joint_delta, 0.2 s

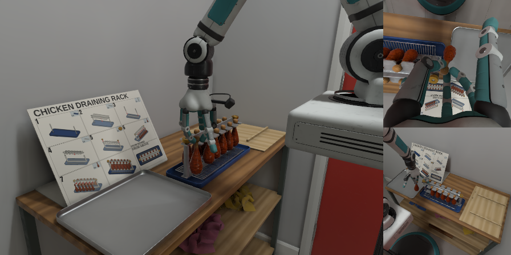R joints -18 20 128 0 32 -27, 448 128 958, 0 0 -100, 71 71 0, 15, tips 0 -16 147, 97 -31 142, 7 11 146, -11 14 147, -97 -32 142. Torso joints 745. Base. Camera 0 747 1234, 57 -76 -30, -79 -61 2

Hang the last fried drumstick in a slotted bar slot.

R525487525495490289486t500506497i505499496m499500499r504492496l500500500 B500500500
